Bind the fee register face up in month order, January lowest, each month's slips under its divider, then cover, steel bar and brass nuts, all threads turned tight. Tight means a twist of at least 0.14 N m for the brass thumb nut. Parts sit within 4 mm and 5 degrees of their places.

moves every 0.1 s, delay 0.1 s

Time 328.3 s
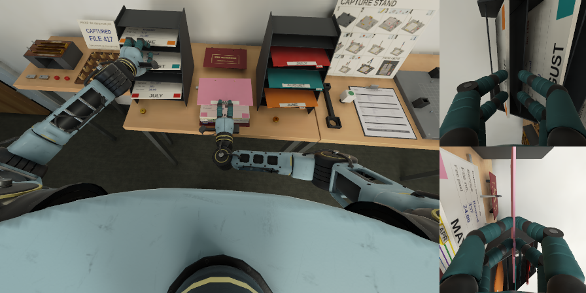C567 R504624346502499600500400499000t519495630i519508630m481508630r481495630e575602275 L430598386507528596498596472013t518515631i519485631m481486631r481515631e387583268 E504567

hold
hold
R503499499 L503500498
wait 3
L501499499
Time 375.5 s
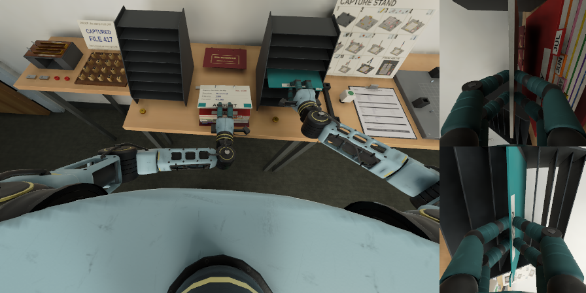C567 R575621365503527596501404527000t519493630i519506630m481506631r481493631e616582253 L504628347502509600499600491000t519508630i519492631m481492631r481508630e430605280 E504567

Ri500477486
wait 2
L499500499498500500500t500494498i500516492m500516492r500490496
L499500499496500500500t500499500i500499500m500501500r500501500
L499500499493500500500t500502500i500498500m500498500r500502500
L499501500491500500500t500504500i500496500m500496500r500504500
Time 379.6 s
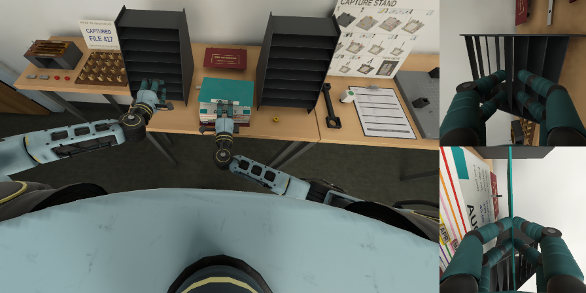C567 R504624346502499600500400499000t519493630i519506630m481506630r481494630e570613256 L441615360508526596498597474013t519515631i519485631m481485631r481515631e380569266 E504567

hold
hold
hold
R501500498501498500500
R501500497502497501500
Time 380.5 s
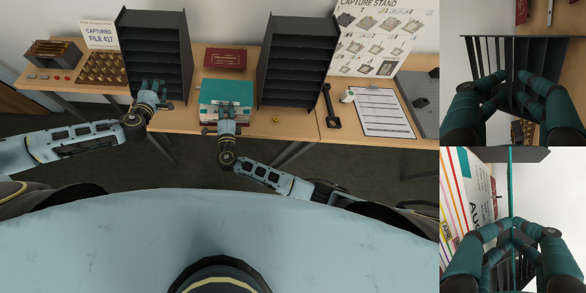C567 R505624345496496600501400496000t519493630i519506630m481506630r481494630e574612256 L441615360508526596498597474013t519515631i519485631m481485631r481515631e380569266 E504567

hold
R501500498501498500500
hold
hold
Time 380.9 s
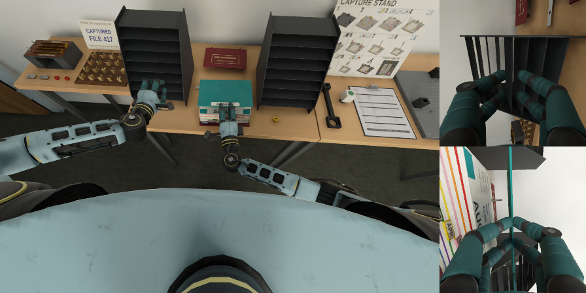C567 R505625344490494599502400494000t519493630i519506630m481506630r481494630e577611256 L441615360508526596498597474013t519515631i519485631m481485631r481515631e380569266 E504567

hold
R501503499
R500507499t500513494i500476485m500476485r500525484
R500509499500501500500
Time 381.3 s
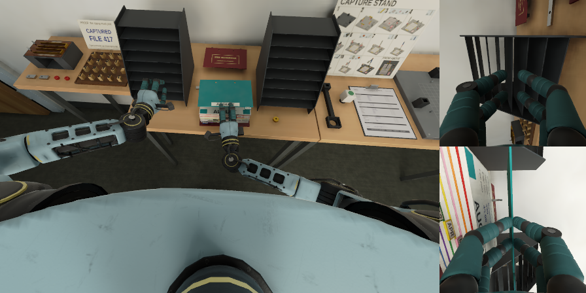C567 R505626344490493599502400493000t519493630i519506630m481506630r481494630e577611256 L441615360508526596498597474013t519515631i519485631m481485631r481515631e380569266 E504567

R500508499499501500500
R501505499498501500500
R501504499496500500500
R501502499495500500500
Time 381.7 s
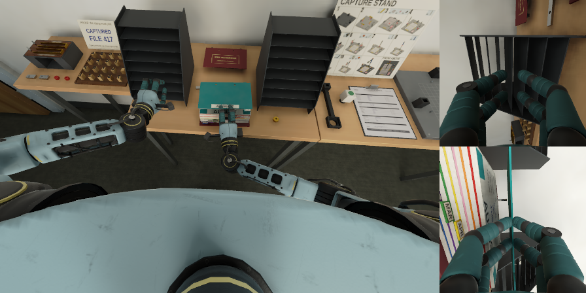C567 R505628344491495599501400495000t519493630i519506630m481506630r481494630e576612256 L441615360508526596498597474013t519515631i519485631m481485631r481515631e380569266 E504567

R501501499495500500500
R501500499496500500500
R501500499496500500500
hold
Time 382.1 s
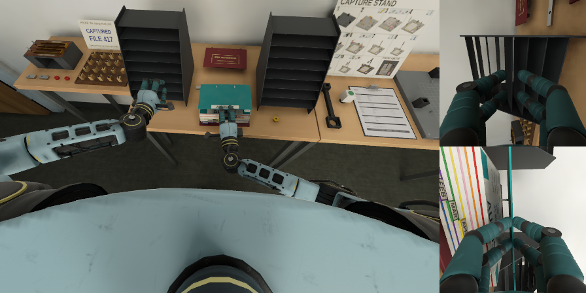C567 R505629344491501600501400501000t519493630i519506630m481506630r481494630e576612255 L441615360508526596498597474013t519515631i519485631m481485631r481515631e380569266 E504567

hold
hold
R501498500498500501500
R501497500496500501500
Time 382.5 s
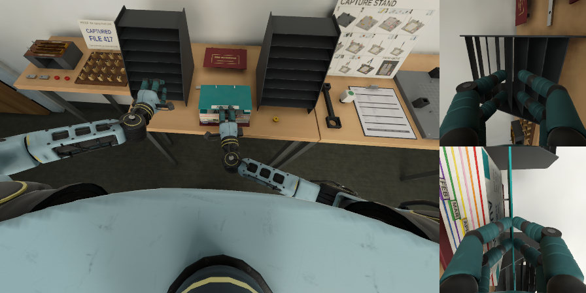C567 R505629344491503600501400503000t519493630i519506630m481506630r481494630e577612255 L441615360508526596498597474013t519515631i519485631m481485631r481515631e380569266 E504567

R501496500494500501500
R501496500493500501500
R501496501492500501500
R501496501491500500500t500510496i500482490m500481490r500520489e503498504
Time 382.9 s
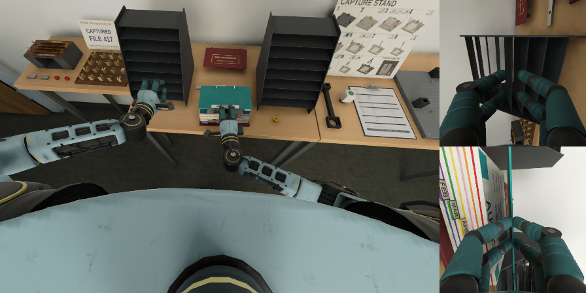C567 R505629344491510599502401510000t519493630i519506630m481506630r481494630e577612254 L441615360508526596498597474013t519515631i519485631m481485631r481515631e380569266 E504567

R501498501490499499500t500503499i500494497m500493497r500507497
R501499500490499498500t500499500i500501500m500501500r500499500
R501502500489499497500t500497500i500503500m500503500r500497500
R500503499489499497500t500495500i500505500m500505500r500495500
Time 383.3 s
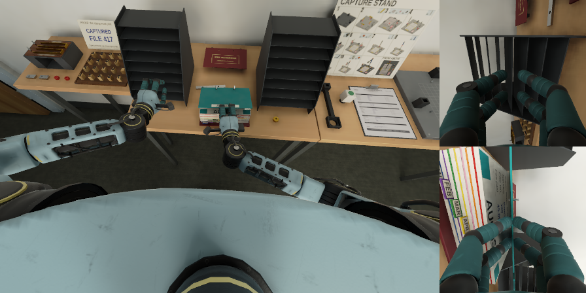C567 R505628345490522597501402522000t519492630i519508631m481508631r481492631e578611256 L441615360508526596498597474013t519515631i519485631m481485631r481515631e380569266 E504567

R500503499490499497500t500493500i500507500m500507500r500493500
R500502498492499497500t500495501
R501501494495500498500
R502499489r500499500
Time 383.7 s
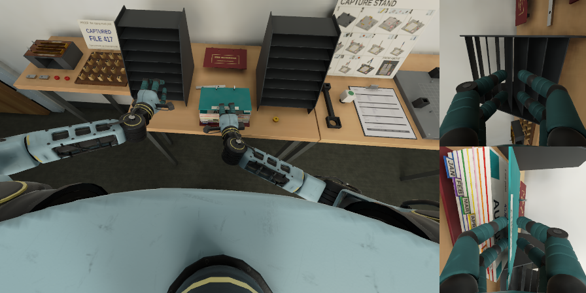C567 R505630345490533594497406533012t519485631i519514631m481514631r481485631e578611257 L441615360508526596498597474013t519515631i519485631m481485631r481515631e380569266 E504567

R503498483
R504496479
R508490479502500501500
R513483483503501501500
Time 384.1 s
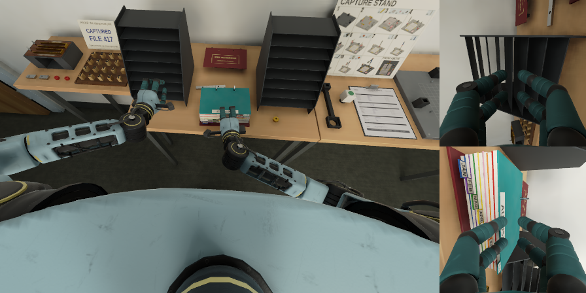C567 R506629339491534593497406534014t519485631i519515631m481515631r481485631e579611254 L441615360508526596498597474013t519515631i519485631m481485631r481515631e380569266 E504567

R525474491506502501500e524492494
R537466499509503500500 L502499499t500504500i500497500m500497500r500504500
R547462506511503500500 L506497501499500501500
R552460510511503500500 L512495505498500501500t500503500r500503500
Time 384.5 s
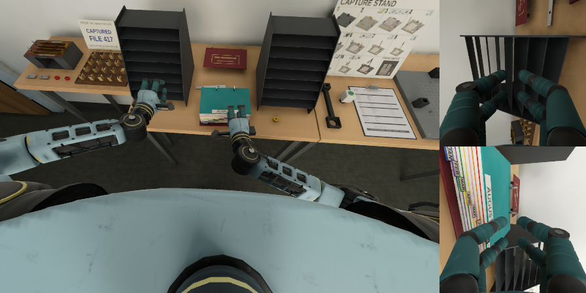C567 R515620337492528596498404527014t519485631i519515631m481515631r481485631e587609251 L441615360508526596498597474016t519516631i519484631m481484631r481516631e380570266 E504567

R554461512510504500500 L522491511496500501500
R554461514509504501500e538474497 L532488516495500500500
R554462515508505500500e537471498 L543485520493500500500
R554462515507504500500e535467498 L551484523492500501500
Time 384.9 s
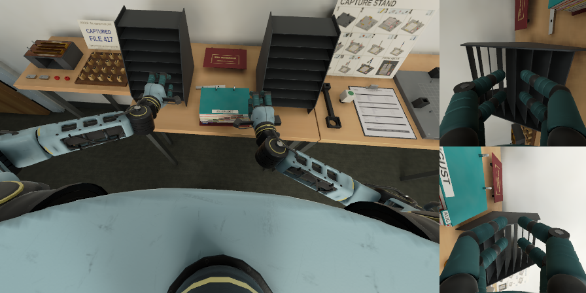C567 R533606341496517598499401517014t519485631i519515631m481515631r481485631e600601249 L449612364508530595498595470020t519518631i519482631m481482631r481518631e383572271 E504567

R554462515505504500500e534464497 L556484524491500501500
R554461514503504500500e533461496 L557487525491500501500e544509546
R553461514500504500500e531457496 L556491528491500501500
R553460514499504500500e529453495 L554494532492500501500
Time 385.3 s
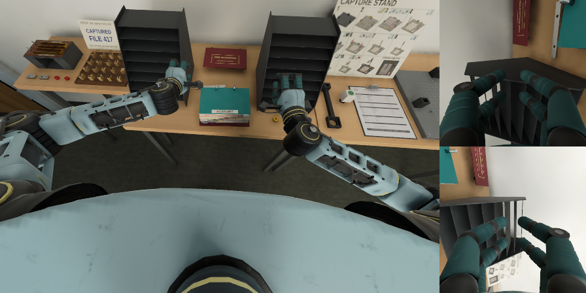C567 R552593347500512599500401512014t519485631i519515631m481515631r481485631e613589248 L468608373507540591497592460020t519518631i519482631m481482631r481518631e395577285 E504567

R552460514498504500500e527449494 L550497537493500501500
R552461514497504500500 L546500540494500500500
R549463513497503500500 L540502540496500500500
R544467511497502500500 L534502536497500500500
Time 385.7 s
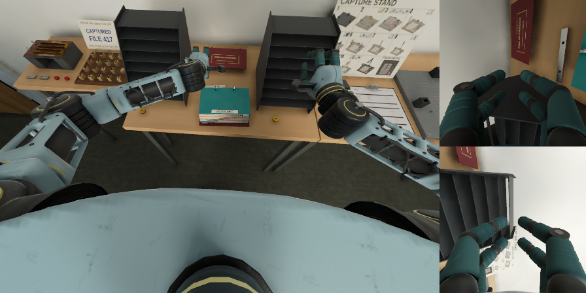C567 R570580352504515599501401515014t519485631i519515631m481515631r481485631e623571246 L485608387506548587496588452020t519518631i519482631m481482631r481518631e413578299 E504567

R532474507 L524502527
R521482504 L515501517
R511490502500501500500 L506500509
hold
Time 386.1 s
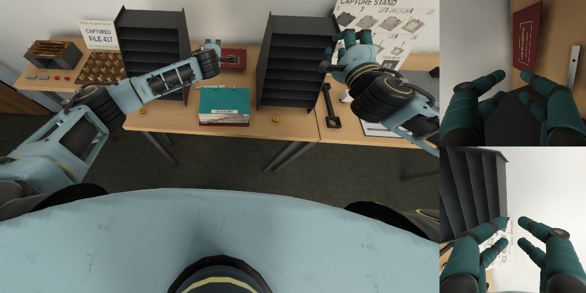C567 R581572355505517598501402517014t519485631i519515631m481515631r481485631e626557242 L493608396505550586496587450020t519518631i519482631m481482631r481518631e427577304 E504567

hold
L498500499
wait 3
R498499499 L498500499
R497499498 L496500500
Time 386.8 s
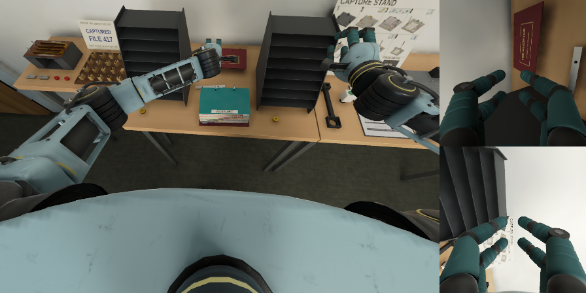C567 R582571355506517598501402517014t519485631i519515631m481515631r481485631e626556241 L494608396506550587496587450020t519518631i519482631m481482631r481518631e428577304 E504567

hold
hold
R498500499
hold
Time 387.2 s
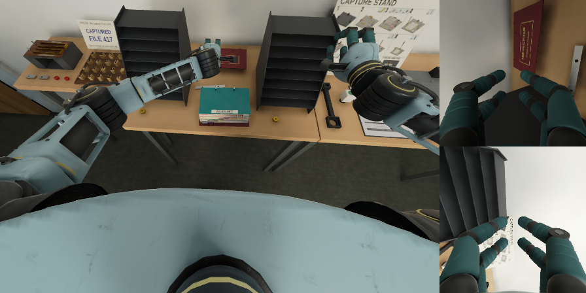C567 R582571355506517598501402517014t519485631i519515631m481515631r481485631e626557242 L493609397506550587496587450020t519518631i519482631m481482631r481518631e428577304 E504567

hold
B501500500
B508500500
R499499499 B520500500
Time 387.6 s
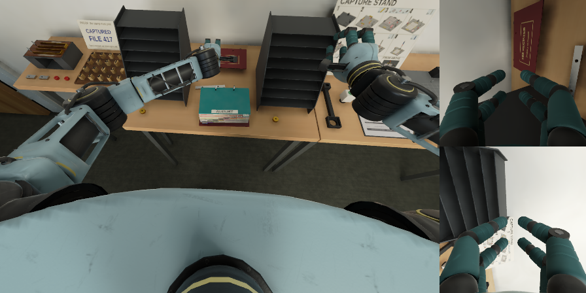C567 R582572355506517598501402517014t519485631i519515631m481515631r481485631e626557242 L493609397506550587496587450020t519518631i519482631m481482631r481518631e428577304 E504567

B533500500
B542500499
B548500499
B549500500
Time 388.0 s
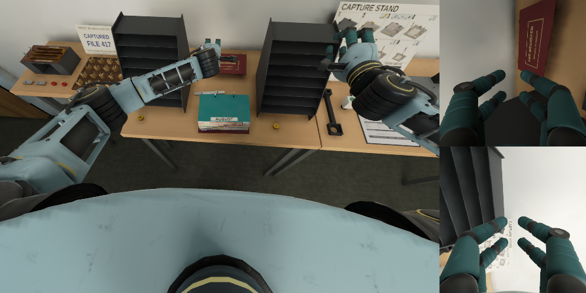C567 R582571356506517598501402517014t519485631i519515631m481515631r481485631e626557243 L493609397506550587496587451020t519518631i519482631m481482631r481518631e428577305 E504567

B547500500
B541500499
B531500499
L499498497 B519500500
